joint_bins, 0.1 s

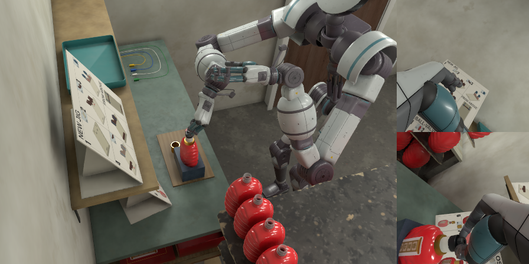R joints 75 33 -58 114 35 -75 3, 733 -21 1063, 44 -25 -87, 57 82 6, 6, tips 20 39 153, 24 75 155, 9 56 79. L joints 53 18 -22 141 5 -72 94, 631 24 1384, 61 -78 -14, -77 -54 -35, 119, tips 21 14 152, 30 -130 154, 6 -130 154. Torso joints 515. Base. Camera 1239 911 2188, -34 -59 -73, -88 48 3

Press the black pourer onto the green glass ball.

128 128 128 128 128 128 128 0 128 129 128 128 127 127 128 128 128 128 128 128 128 128 128 128 255 128 128 128 128 128 128 128 128 128 128 128 128 128
